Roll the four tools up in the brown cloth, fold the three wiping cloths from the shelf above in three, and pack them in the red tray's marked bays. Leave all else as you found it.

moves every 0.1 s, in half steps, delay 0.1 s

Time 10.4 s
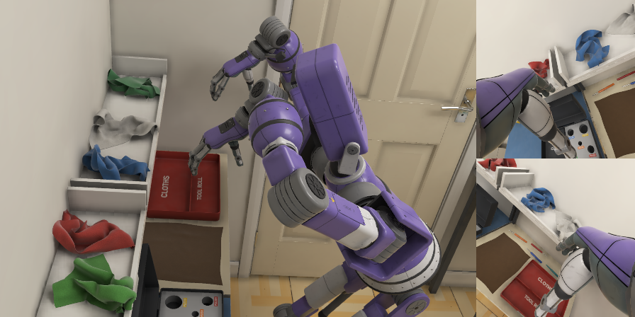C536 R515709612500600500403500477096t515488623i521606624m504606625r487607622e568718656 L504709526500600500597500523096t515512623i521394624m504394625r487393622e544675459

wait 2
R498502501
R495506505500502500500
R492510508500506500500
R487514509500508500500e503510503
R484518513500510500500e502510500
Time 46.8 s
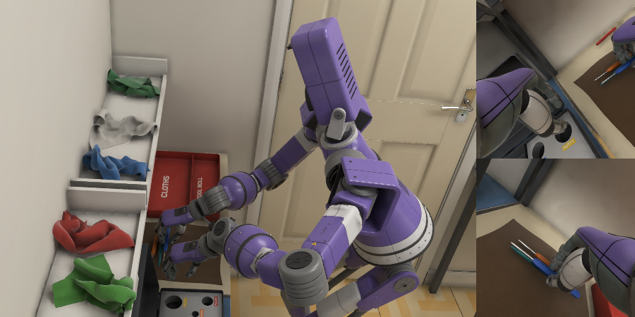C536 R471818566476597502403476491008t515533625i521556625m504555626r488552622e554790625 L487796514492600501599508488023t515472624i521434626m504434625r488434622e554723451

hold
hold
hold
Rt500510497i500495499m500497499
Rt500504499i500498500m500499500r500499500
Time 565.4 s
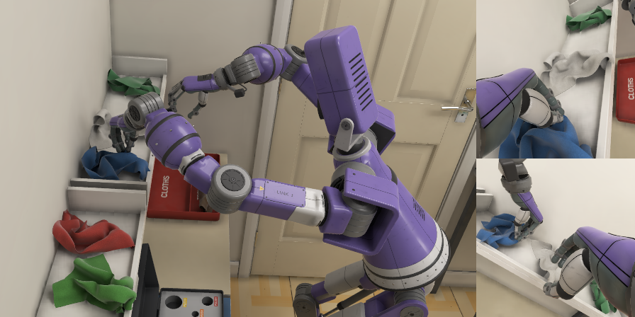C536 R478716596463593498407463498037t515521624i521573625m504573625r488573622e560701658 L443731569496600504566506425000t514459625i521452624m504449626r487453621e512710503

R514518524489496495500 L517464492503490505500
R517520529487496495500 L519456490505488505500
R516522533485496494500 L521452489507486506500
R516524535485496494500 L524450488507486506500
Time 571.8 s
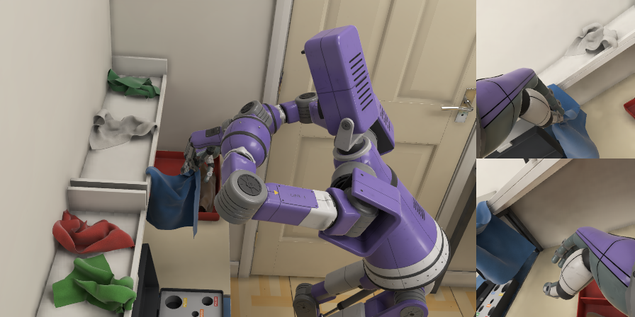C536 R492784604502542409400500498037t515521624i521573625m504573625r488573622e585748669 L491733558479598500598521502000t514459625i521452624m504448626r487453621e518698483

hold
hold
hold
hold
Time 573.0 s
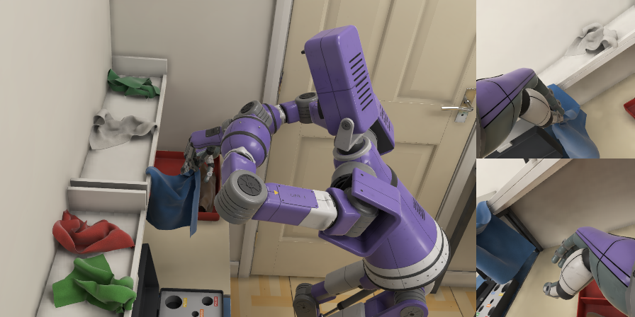C536 R492784603502542409400500498037t515521624i521573625m504573625r488573622e585748669 L491733558479598500598521502000t514459625i521452624m504448626r487453621e518698483

hold
hold
hold
hold
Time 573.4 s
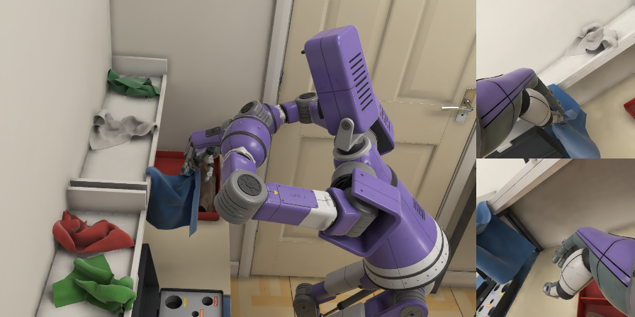C536 R492784604502542409400500498037t515521624i521573625m504573625r488573622e585748669 L491733558479598500598521502000t514459625i521452624m504448626r487453621e518698483

hold
hold
hold
L504494501500500498500e505486503
L508486502e509476498
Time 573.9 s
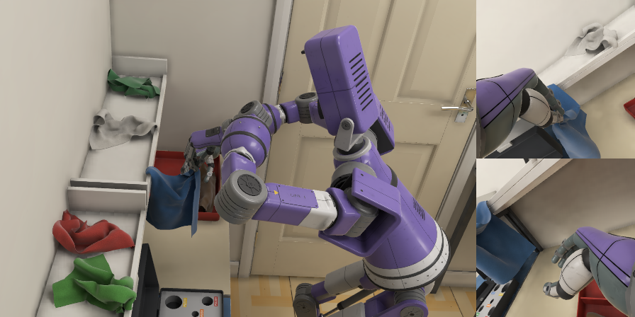C536 R492784604502542409400500498037t515521624i521573625m504573625r488573622e585748669 L491733558479598500598521502000t514459625i521452624m504448626r487453621e518698483

L514476503499500496500e512466501
L518470503500500494500e512468503
L524464504500500492500e511472507
L526460505500500492500e508476508
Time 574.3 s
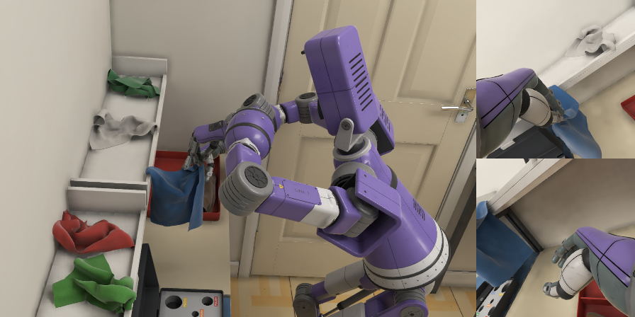C536 R492783604502542409400500498037t515521624i521573625m504573625r488573622e585748669 L494728559482598500598518502000t514459625i521452624m504448626r487453621e520693484

L526458505500500492500e510474511
L526458505500500492500
L526460505500500492500
L524460504500500492500
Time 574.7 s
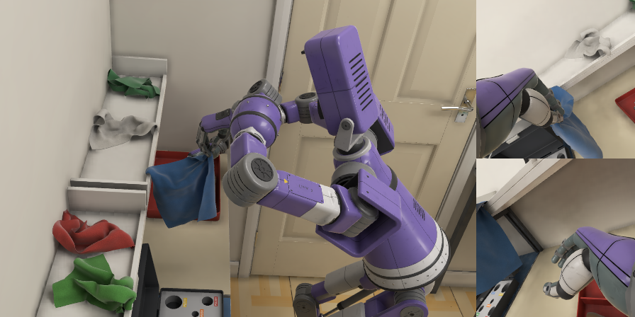C536 R492784604502542409400500498037t515521624i521573625m504573625r488573622e585748669 L500720559488599500599512502000t514459625i521452624m504448626r487453621e522687485

L524460504500500492500
L526458505500500492500
L526458505500500492500
L526460505500500492500
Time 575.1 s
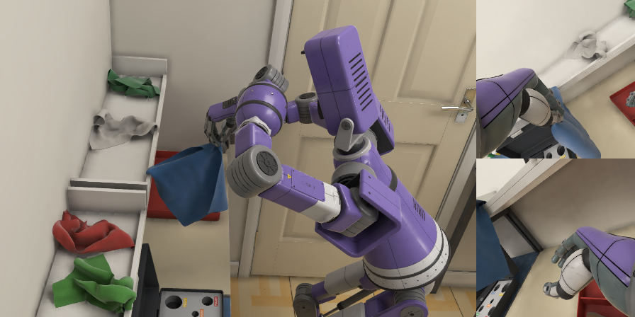C536 R492784603502542409400500498037t515521624i521573625m504573625r488573622e585748669 L505711560494600500600506502000t514458625i521452624m504448627r487453621e524683487

L522464504500500492500i498510496
L518468503500500494500
L514478503499500496500
L510486502499500496500
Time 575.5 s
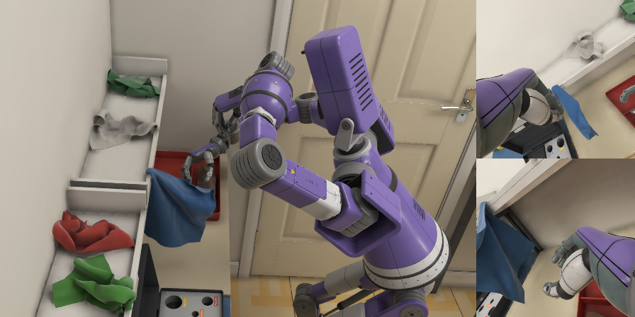C536 R492784603502542409400500498037t515521624i521573625m504573625r488573622e585748669 L510704561499600500600501502000t513455624i520449626m504452625r487453621e525680490

L506492501t503491497i500507498m500501499r500498500
Lr500496500
L500500500t502492497i500507497
Lt502495498i500504498m500500499
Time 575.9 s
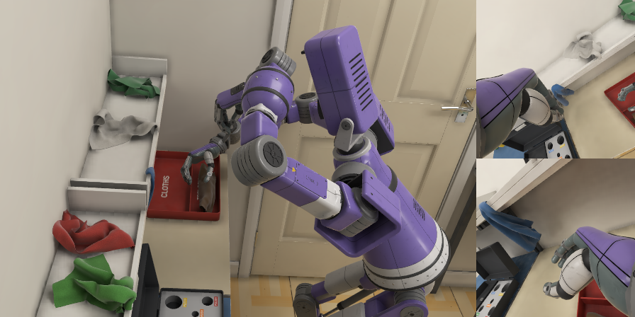C536 R492784603502542409400500498037t515521624i521573625m504573625r488573622e585748669 L511703561500600500600500502000t514456624i521449626m504451625r487451621e526678491

Lt501498499i500501499m500499500
Lt501499499i501499500
hold
hold
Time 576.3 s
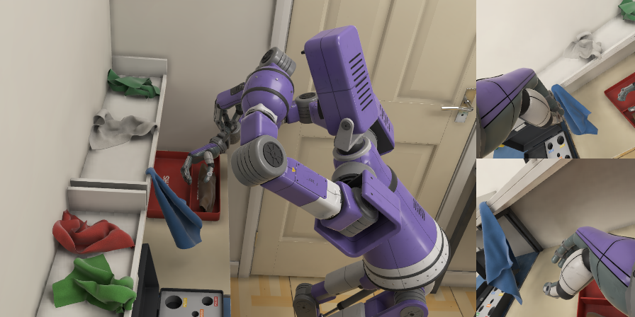C536 R492784603502542409400500498037t515521624i521573625m504573625r488573622e585748669 L511703561500600500600500502000t513459624i521451625m504450625r487449621e526678491

Lt501496499
Lm500501500
hold
hold
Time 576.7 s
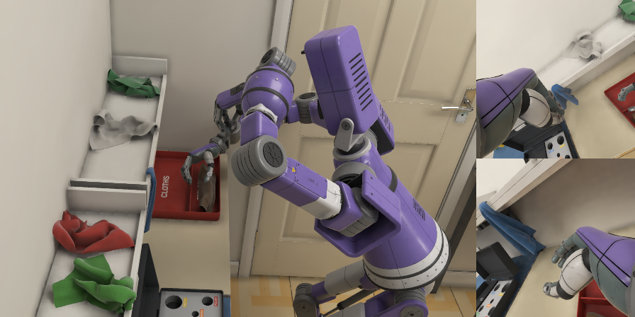C536 R492784604502542409400500498037t515521624i521573625m504573625r488573622e585748669 L511703561500600500600500502000t513459624i521452625m504450625r487449621e526678491

Lt501497499
hold
Li500497501
hold
